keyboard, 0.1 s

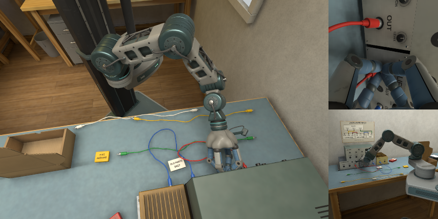R 222 599 99, 15 50 -85, -64 -61 -47, 4, tips 0 -15 154, 9 0 152, 0 8 151, -16 0 154. Base. Camera 664, -1 85 53, 100 1 0

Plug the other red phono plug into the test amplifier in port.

> w1 x4 thumb 0 -10 6 index 14 0 10 middle 0 13 10 ring -14 0 11
